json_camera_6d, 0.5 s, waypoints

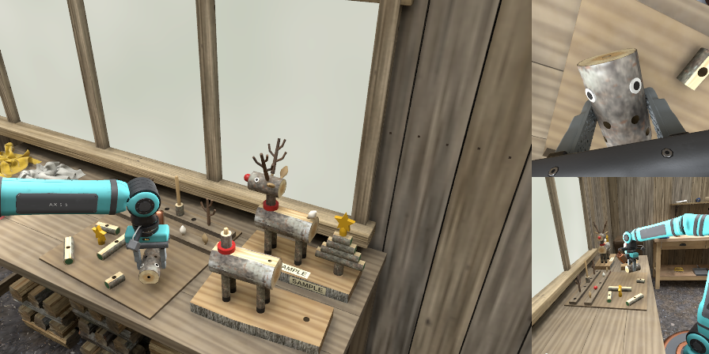R -322 245 1264, -2 86 50, -100 3 -8, 55. Base. Camera 930, 1 -86 -50
{"arm": {"position": [-0.322, 0.245, 1.264], "rotation": [0.082, 0.503, -0.860, -0.996, 0.026, -0.080], "gripper": 0.055}, "base": [0.000, 0.000, 0.000]}

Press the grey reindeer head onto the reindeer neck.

{"arm": {"position": [-0.257, 0.153, 1.186], "rotation": [-0.556, 0.401, -0.729, -0.831, -0.288, 0.475], "gripper": 0.045}, "base": [0.000, 0.000, 0.000]}
